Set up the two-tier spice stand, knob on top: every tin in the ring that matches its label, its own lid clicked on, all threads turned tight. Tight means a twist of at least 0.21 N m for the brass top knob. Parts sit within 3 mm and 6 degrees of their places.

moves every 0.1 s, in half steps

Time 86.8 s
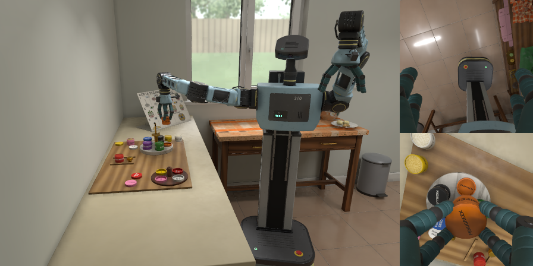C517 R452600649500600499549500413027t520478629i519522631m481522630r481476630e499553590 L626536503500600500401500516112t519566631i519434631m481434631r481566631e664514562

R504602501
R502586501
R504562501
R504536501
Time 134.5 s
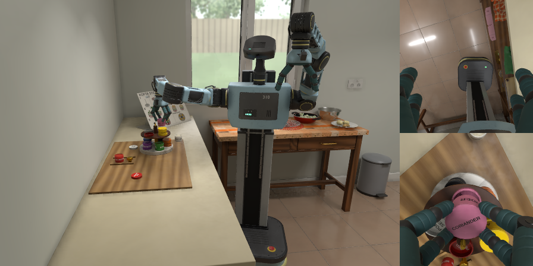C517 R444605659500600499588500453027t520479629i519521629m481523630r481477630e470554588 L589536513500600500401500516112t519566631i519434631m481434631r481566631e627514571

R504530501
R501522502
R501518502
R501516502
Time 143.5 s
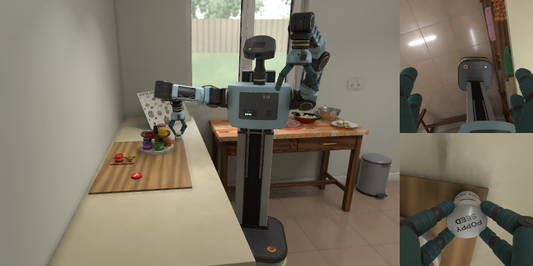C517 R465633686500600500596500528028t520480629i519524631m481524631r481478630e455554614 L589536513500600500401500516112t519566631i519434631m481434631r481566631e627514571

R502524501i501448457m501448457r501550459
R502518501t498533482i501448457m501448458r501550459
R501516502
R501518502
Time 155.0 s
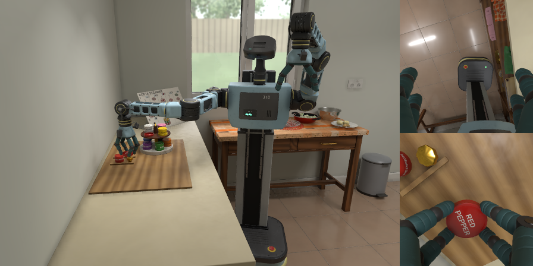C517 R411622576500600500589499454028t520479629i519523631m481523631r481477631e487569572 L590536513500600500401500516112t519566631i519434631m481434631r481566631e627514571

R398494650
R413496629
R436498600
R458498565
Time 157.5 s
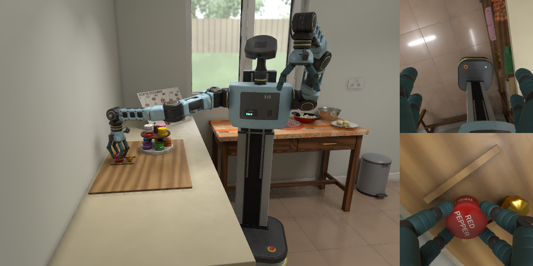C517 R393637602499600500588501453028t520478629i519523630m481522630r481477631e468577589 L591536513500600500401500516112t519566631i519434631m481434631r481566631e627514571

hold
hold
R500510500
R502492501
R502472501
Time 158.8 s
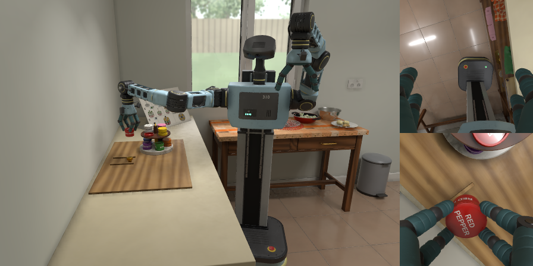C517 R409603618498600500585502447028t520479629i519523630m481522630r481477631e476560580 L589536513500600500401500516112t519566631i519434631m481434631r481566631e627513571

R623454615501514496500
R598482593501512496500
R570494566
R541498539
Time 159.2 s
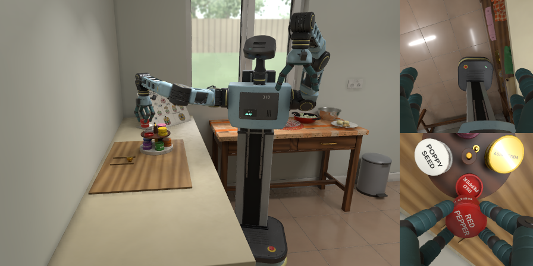C517 R426597633498600500581501442028t520479629i519523630m481522630r481477631e479554579 L590536513500600500401500516112t519566631i519434631m481434631r481566631e627514571

hold
R512500510
hold
hold
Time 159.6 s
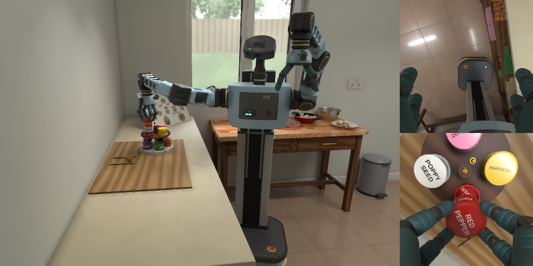C517 R428598636499600500581501442028t520479629i519523630m481522630r481477631e479554579 L589536513500600500401500516112t519566631i519434631m481434631r481566631e627514571

hold
R502508501
R502518501
R502534501
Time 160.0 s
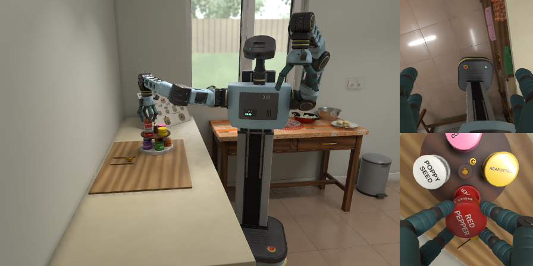C517 R428599636500600500581500442028t520479629i519523630m481522630r481477631e479554579 L589536513500600500401500516112t519566631i519434631m481434631r481566631e627514571

R504546501
R504546501
R504540501
R502530501
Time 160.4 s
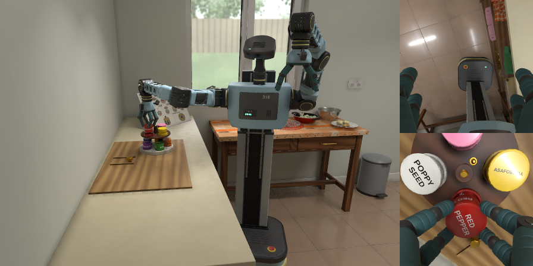C517 R428606636500600500581500442028t520479629i519523630m481522630r481477631e479557578 L589536513500600500401500516112t519566631i519434631m481434631r481566631e627514571

R502522501
R501518502
R501514502
R503514503
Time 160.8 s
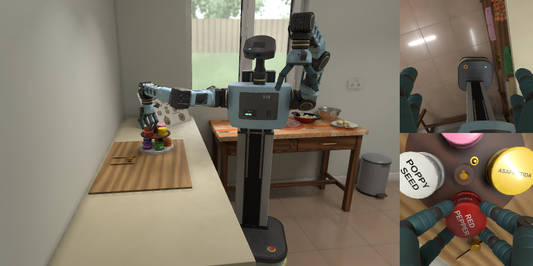C517 R428610636500600500581500442028t520479629i519523630m481522630r481477631e479558578 L589536513500600500401500516112t519566631i519434631m481434631r481566631e627514571

R504510501
R504506501
hold
R501500502
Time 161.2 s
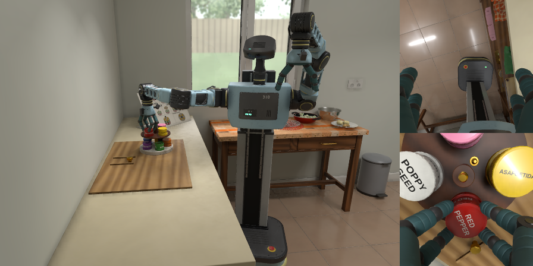C517 R429611636499600500581501442028t520479629i519523630m481522630r481477631e479558578 L590536513500600500401500516112t519566631i519434631m481434631r481566631e627514571

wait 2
Rt498528486i500457473m500458473r500543473
Rt499510496i500483494m500483494r500517494
Rt500499500i500501500m500501500r500499500
Rt500497500i500503500m500503500r500497500
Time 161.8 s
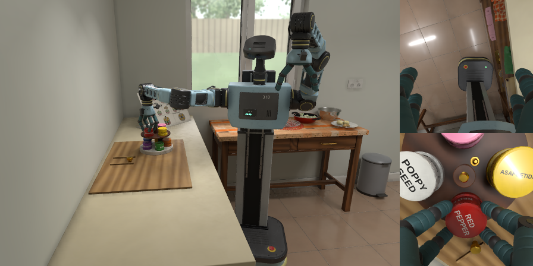C517 R428611636500600500581500442032t520476629i519525631m481525631r481475631e479558578 L589536513500600500401500516112t519566631i519434631m481434631r481566631e627514571

Rt500496500i500504500m500504500r500496500
Rt499491501i500509500m500509500r500491500
Rt499489501i500510500m500510500r500491500
Rt498493501i500506500m500507500r500494500
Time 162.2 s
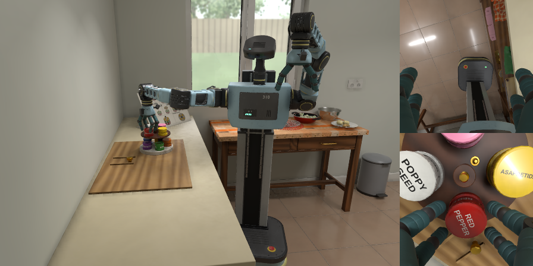C517 R428612636500600500581500442050t520467630i519533631m481533631r481467631e479558578 L589536513500600500401500516112t519566631i519434631m481434631r481566631e627514571

Rt499498501m500503500r500498500
hold
R502496501
R502480501
R502462499
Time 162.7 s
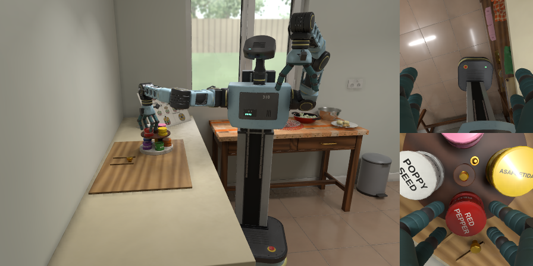C517 R428610635500600500581501442051t519466631i519534631m481534631r481466631e479558578 L589536513500600500401500516112t519566631i519434631m481434631r481566631e627514571

R497442489500496500500
R487434471498492499500
R472448440500482500500
R456470408500472500500
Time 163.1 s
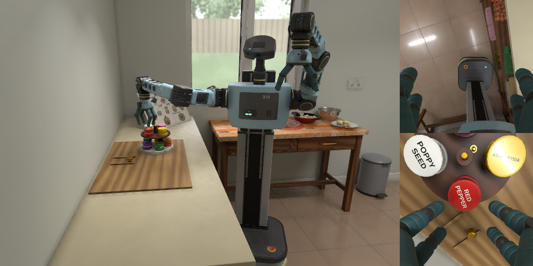C517 R425601629500600500585500447051t519466631i519534631m481534631r481466631e480555578 L590536513500600500401500516112t519566631i519434631m481434631r481566631e627514571

R443494380500464500500
R436514363498460499500
R435546358498458499500
R436576361498458501500
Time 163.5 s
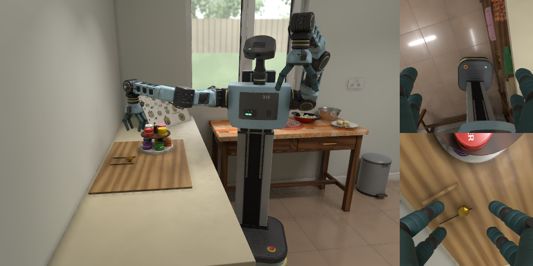C517 R415605608501600501594500467051t519466631i519534631m481534631r481466631e483556576 L589536513500600500401500516112t519566631i519434631m481434631r481566631e627514571

R446602383498464501500
R460612409498472501500
R477598443
R489576472497492503500
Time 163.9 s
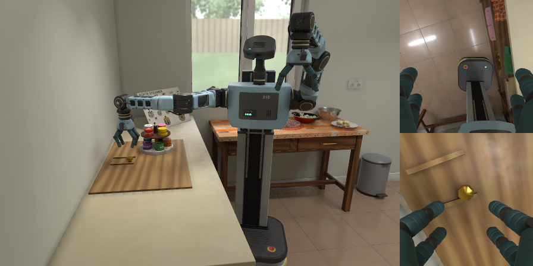C517 R408621594501600501598499481051t519466631i519534631m481534631r481466631e482563575 L589536513500600500401500516112t519566631i519434631m481434631r481566631e627514571

R498546491
hold
hold
hold
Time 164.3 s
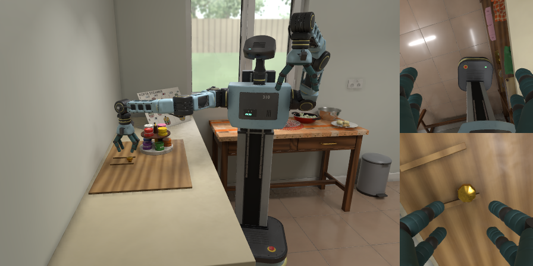C517 R408626593500600500598500482051t519466631i519534631m481534631r481466631e482565575 L590536513500600500401500516112t519566631i519434631m481434631r481566631e627514571

hold
hold
R501512502e498514499
R501526502e495522503
R501548502
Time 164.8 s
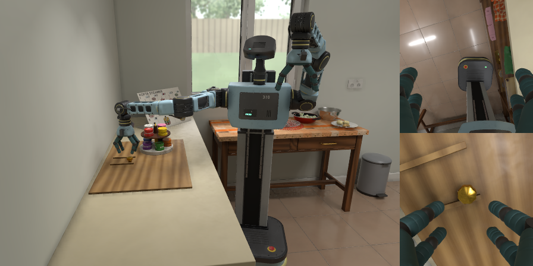C517 R407628593500600500598500482051t519466631i519534631m481534631r481466631e482567575 L590536513500600500401500516112t519566631i519434631m481434631r481566631e627514571

R501564502
R501564502
R501554502
R502532501
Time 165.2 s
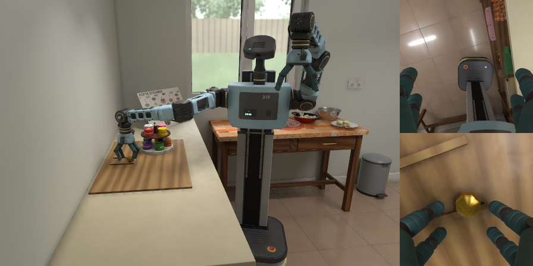C517 R407638593500600500598500482051t519466631i519534631m481534631r481466631e481572576 L589536513500600500401500516112t519566631i519434631m481434631r481566631e627513571

R504516501500498500500
hold
hold
R502498501500500500500
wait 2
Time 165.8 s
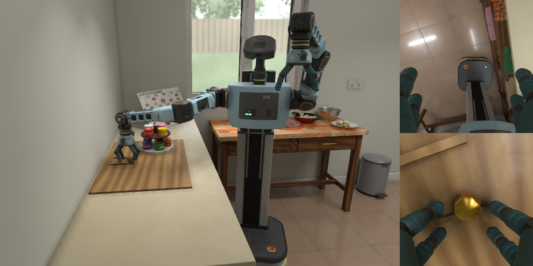C517 R407640593500600500598500482051t519466631i519534631m481534631r481466631e481573576 L589536513500600500401500516112t519566631i519434631m481434631r481566631e627513571

Rt500512500i500488500m500488500r500512500
hold
Rt500512500i500488500m500488500r500512500
Rt500512500i500488500m500489500r500512500
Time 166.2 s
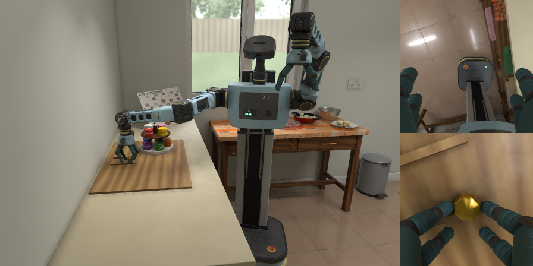C517 R407640593500600500598500482029t519478631i519524631m481523631r481477631e481573576 L589536513500600500401500516112t519566631i519434631m481434631r481566631e627513571

Rt500505500i500496500m500490500r500510500
Rt500499500i500501500m500496500r500505500
Rm500496500r500504500
Rt500508497i500490497m500494498r500507497
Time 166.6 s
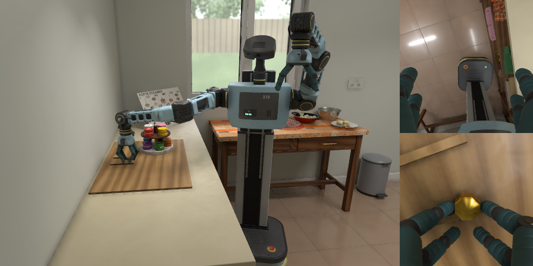C517 R407640593500600500598500482030t519478632i519524631m481516631r481485631e481573576 L589536513500600500401500516112t519566631i519434631m481434631r481566631e627513571

Rt500518494i500476492m500481492r500519491
Rt500525489i500465484m500472484r500529483
R503486503t500525489i500463481m500474484r500526484
R503468503t500522491i500466484m500482490r500517490
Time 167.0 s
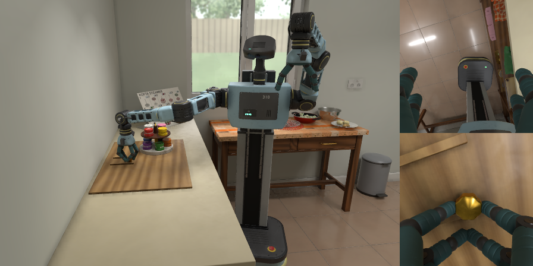C517 R407639593500600500598500482024t519482631i519523631m481506627r481496626e481573576 L589536513500600500401500516112t519566631i519434631m481434631r481566631e627514571

R505434506500496500500t500515495i500474490m500491496r500509496
R509400513500490500500t500511497i500480494m500497499r500503499
R520372531500472500500t500513496i500478493m500494498r500505498
R537358559500446500500t500516494i500475490m500491495r500509495
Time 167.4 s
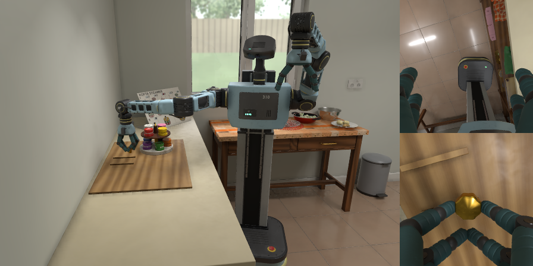C517 R409623596500600500600500491025t519482631i519523631m481507628r481495627e482566575 L589536513500600500401500516112t519566631i519434631m481434631r481566631e627513571

R554354588500420500500t500518493i500472488m500487493r500512493
R568354611500398500500t500520492i500468486m500484491r500515491
R578370627501384498500t500522490i500465483m500482489r500518489
R583398632501376498500t500524489i500463481m500479487r500520487
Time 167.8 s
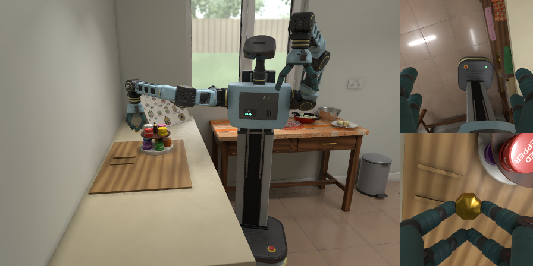C517 R419601613499600500589501545024t519482631i519523631m481506627r481495627e485555574 L590536513500600500401500516112t519566631i519434631m481434631r481566631e627513571

R584434635502372499500
R584466635502372499500
R583486632502374499500
R580496627502380499500
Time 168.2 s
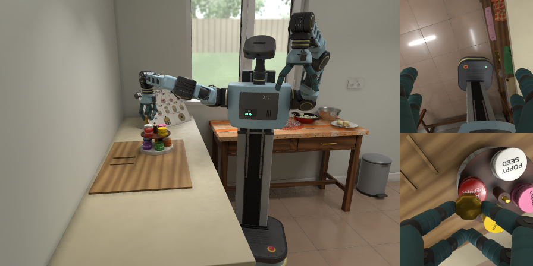C517 R432595634499600499539501592024t519482631i519523631m481506627r481496627e484545578 L589536513500600500401500516112t519566631i519434631m481434631r481566631e627514571

R569498607502398499500e480462532
R553500582502422499500
R534500554502448499500
R519500528
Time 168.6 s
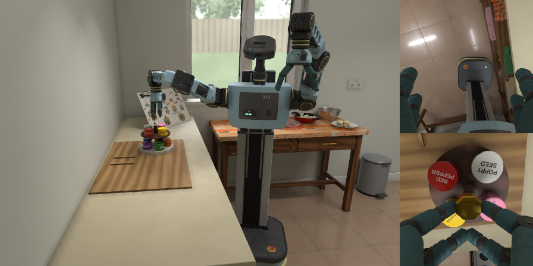C517 R440595647499600499497501600024t519482631i519523631m481506627r481496627e482539583 L589536513500600500401500516112t519566631i519434631m481434631r481566631e627514571

hold
R505498506
hold
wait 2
R504502501
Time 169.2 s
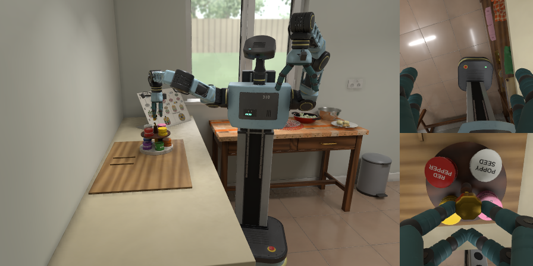C517 R441595647500600500494500600024t519482631i519523631m481506627r481496627e481539583 L589536513500600500401500516112t519566631i519434631m481434631r481566631e627514571

R504506499
R506510500
R506512500
R506512500
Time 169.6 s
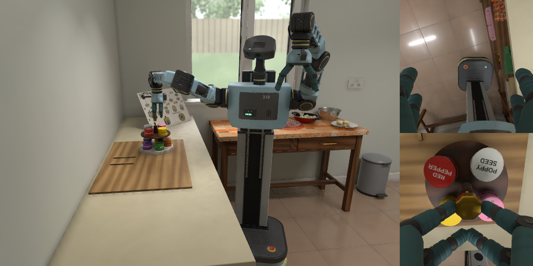C517 R441597647500600500494500600024t519482631i519523631m481506627r481496627e482539583 L589536513500600500401500516112t519566631i519434631m481434631r481566631e627514571

R506512500
R504512501
R502514501
R502514501
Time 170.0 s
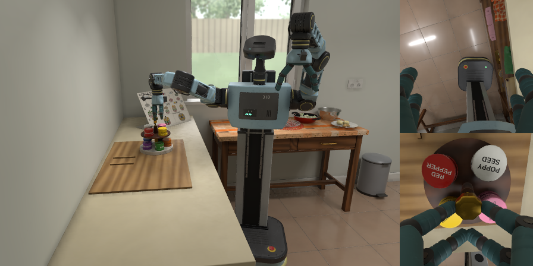C517 R441599647500600500494500600024t519482631i519523631m481506627r481496627e482540582 L589536513500600500401500516112t519566631i519434631m481434631r481566631e627514571

R502514501
R503512503
R503512503
R503512503i500462480
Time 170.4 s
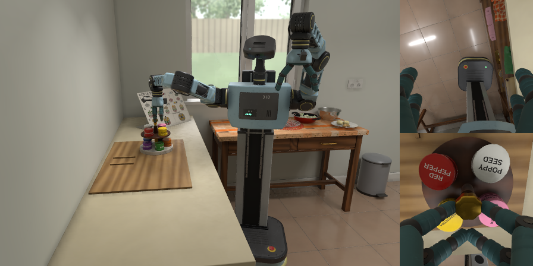C517 R441602647500600500494500600024t519482631i519523631m481506627r481496627e481540582 L589536513500600500401500516112t519566631i519434631m481434631r481566631e627514571

R502510501
R504498501
hold
hold
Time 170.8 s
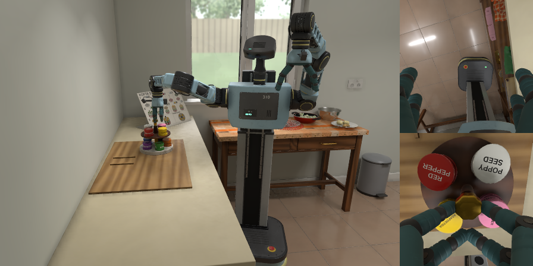C517 R441602647499600500494500600024t519482631i519523631m481506627r481496627e481541582 L590536513500600500401500516112t519566631i519434631m481434631r481566631e627514571

hold
hold
hold
R502498499498514499500
R502500494498532499500
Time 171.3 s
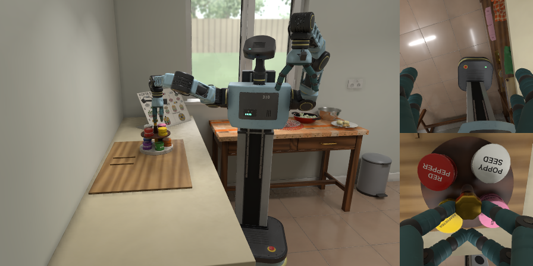C517 R441602647500600500496500600024t519482631i519523631m481506627r481496627e481541582 L589536513500600500401500516112t519566631i519434631m481434631r481566631e627514571

R501500490498558499500
R498500487500580500500
R494500484500604500500
R489500482500622500500
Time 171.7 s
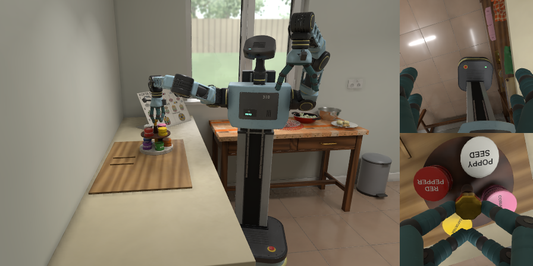C517 R441602645500600500535500594024t519482631i519523631m481506627r481496627e481544580 L590536513500600500401500516112t519566631i519434631m481434631r481566631e627514571

R484500483498634499500
R481500486498640499500e487542494
R478500489498642499500
R475500493500642500500
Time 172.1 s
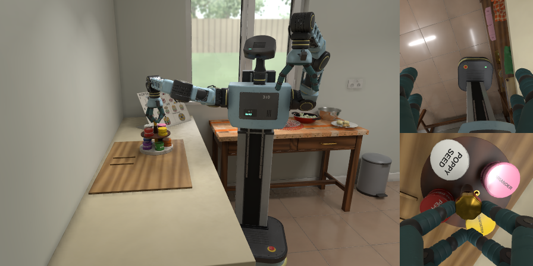C517 R438602642501600500590499543024t519482631i519523631m481506627r481496627e480550579 L590536513500600500401500516112t519566631i519434631m481434631r481566631e627514571

R475500499500642500500
R474500505499642502500
R476500510499642502500
R477500514499642502500
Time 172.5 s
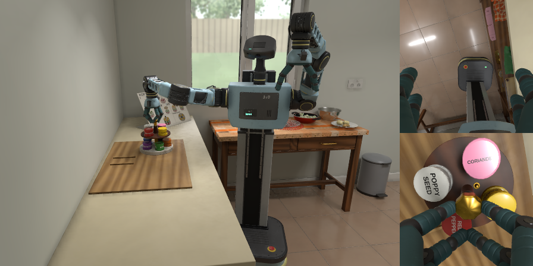C517 R434602643501600500594499465024t519482631i519523631m481506627r481496627e477555581 L590536513500600500401500516112t519566631i519434631m481434631r481566631e627514571

R480500519500642500500
R483500522500642500500
R489500524502642501500e479524515
R492500527502642501500e479524517
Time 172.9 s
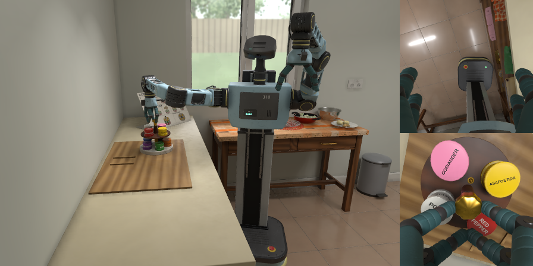C517 R431602646501600499541499409024t519482631i519523631m481506627r481496627e473558584 L590536513500600500401500516112t519566631i519434631m481434631r481566631e627514571

R499500527502642501500e485504515
R504500528502642501500e490490512
R509500526502642501500
R514500525502642501500
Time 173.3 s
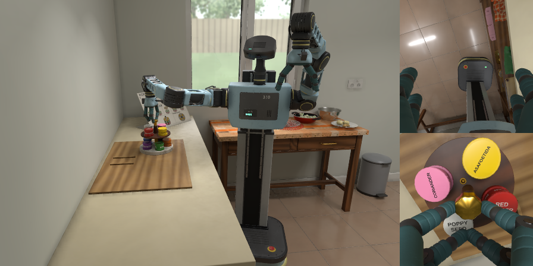C517 R432602650501600500464500407024t519482631i519523631m481506627r481496627e470558586 L590536513500600500401500516112t519566631i519434631m481434631r481566631e627514571

R517500521502642501500
R522500519502642501500
R523500513502642501500e505490497
R527500508500642500500
